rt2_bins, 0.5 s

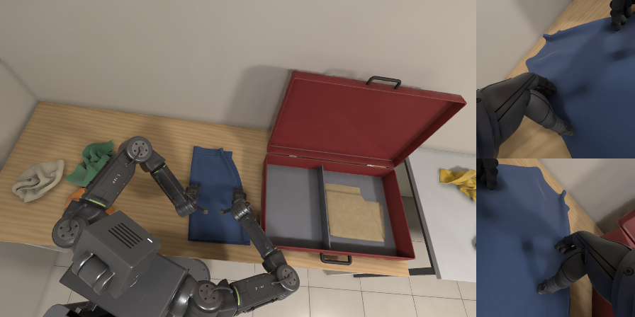R 495 -143 796, 0 0 -100, 91 41 0, 74, tips 13 -4 104, 18 82 106, 3 83 105, -10 84 102, -24 83 89. L 424 31 796, 0 0 -100, -95 -32 0, 74, tips 12 4 105, 18 -82 106, 3 -82 105, -10 -83 102, -23 -83 88. Base. Camera 122 -191 1965, 45 10 -89, 44 -89 12

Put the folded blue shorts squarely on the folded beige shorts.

0 128 128 128 128 128 128 194 129 160 125 128 112 129 128 117 128 128 121 128 128 122 130 128 128 128 128 128 128 193 130 96 125 127 145 129 128 139 128 128 135 128 128 134 130 128 128 128
